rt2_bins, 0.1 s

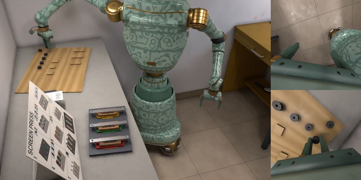R 98 -737 854, 0 0 -100, -43 -90 0, 25. L 83 406 528, 1 0 -100, 0 -100 0, 110. Base. Camera 1544 232 1744, -77 -19 -61, -23 97 0

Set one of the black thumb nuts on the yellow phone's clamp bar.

0 140 144 133 129 129 146 218 128 128 128 128 128 128 0 128 128 128
